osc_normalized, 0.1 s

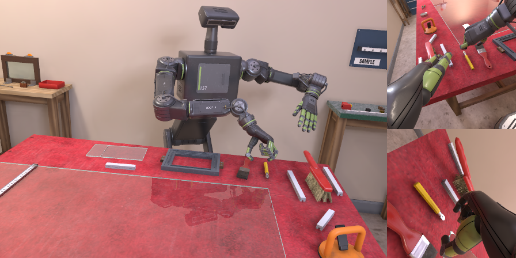R 573 48 57, 46 -20 -87, 40 92 0, 34, tips 16 12 115, 16 77 109, 6 44 74, -10 40 66, -21 39 60. L 418 272 147, -16 -40 -90, -94 35 1, 29, tips 55 -104 75, 27 -143 97, 5 -153 102, -18 -145 97, -40 -124 84. Base. Camera 1583 -550 593, -89 28 -35, 28 96 7

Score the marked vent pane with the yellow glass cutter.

[0.038, 0.061, -0.020, 0.005, 0.016, 0.000, 0.48, 0.000, 0.000, 0.000, 0.000, 0.000, 0.000, 0.000, 0.000, 0.000, 0.000, 0.000, 0.000, 0.000, 0.000, 0.000, -0.002, 0.000, 0.001, 0.000, 0.000, 0.000, 0.39, 0.000, 0.000, 0.000, 0.000, 0.000, 0.000, 0.000, 0.000, 0.000, 0.000, 0.000, 0.000, 0.000, 0.000, 0.000, 0.000, 0.000, 0.000]
